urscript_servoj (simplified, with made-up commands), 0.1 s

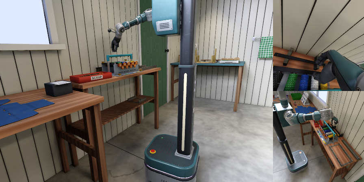R joints 111 38 -125 94 -114 62 -86, 643 -186 1041, 1 5 -100, 88 -47 -1, 29, tips 15 25 124, 23 69 125, 6 69 125, -10 40 66, -22 39 60. Torso joints 763. Base. Camera -290 1073 1015, 47 -84 -25, -88 -48 -4
servoj([1.9415, 0.6718, -2.1861, 1.6456, -1.9915, 1.0791, -1.4970])
rq_move(177)
set_thumb([0.015, 0.025, 0.124])
set_index([0.023, 0.069, 0.125])
set_middle([0.006, 0.069, 0.125])
set_ring([-0.010, 0.040, 0.066])
set_little([-0.022, 0.039, 0.060])
set_torso([0.763])
set_base([0.000, 0.000, 0.0000])

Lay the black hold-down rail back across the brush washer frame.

servoj([1.9071, 0.6711, -2.1767, 1.5195, -1.9413, 0.9439, -1.7736])
set_little([-0.021, 0.039, 0.060])
